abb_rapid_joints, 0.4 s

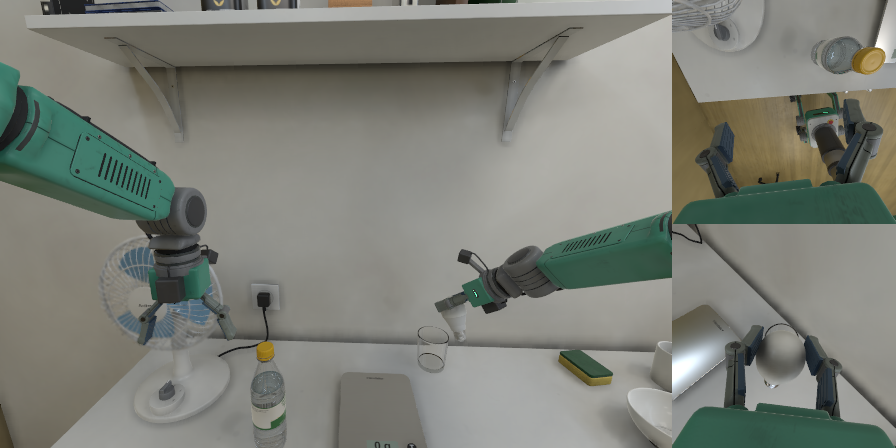R joints 122 27 20 71 18 -18 112, 764 -337 207, 67 37 -64, 49 -87 0, 51. L joints 140 -4 10 78 -4 -62 11, 589 199 260, 0 0 -100, 0 -100 0, 116. Torso joints 233. Base. Camera 138 -9 559, 97 -8 -23, -8 -100 0
T_ROB_R: MoveAbsJ [121.9,27.5,20.4,70.8,18.4,-17.9,112.2], vmax, fine, tool0;
T_ROB_R: g_MoveTo 50.5;
T_ROB_L: MoveAbsJ [139.6,-3.7,9.5,77.8,-3.8,-61.6,11.5], vmax, fine, tool0;
T_ROB_L: g_MoveTo 116.0;
Set_torso [232.9];
Set_base [0.0,0.0,0.0];

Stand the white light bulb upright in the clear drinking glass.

T_ROB_R: MoveAbsJ [101.6,42.7,59.1,70.5,16.2,-4.1,88.7], vmax, fine, tool0;
T_ROB_R: g_MoveTo 44.1;
T_ROB_L: MoveAbsJ [139.6,-3.7,9.5,77.9,-3.8,-61.6,11.4], vmax, fine, tool0;
